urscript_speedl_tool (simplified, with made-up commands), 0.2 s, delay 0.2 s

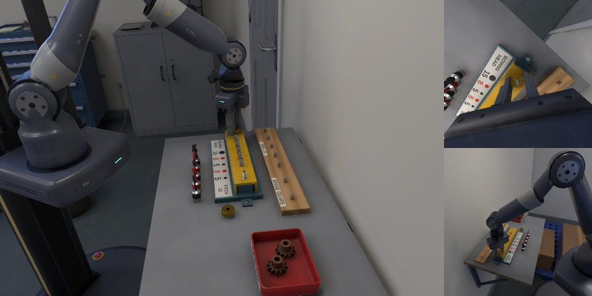R 7 442 875, -1 100 0, 53 0 85, 27. Base. Camera 502, -3 50 87, 100 7 0

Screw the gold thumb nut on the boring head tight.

speedl(in_tool([0.000, 0.000, 0.000, 0.00, 0.00, 0.00]), a=5)
rq_move(153)
set_base([0.000, 0.000, 0.00])
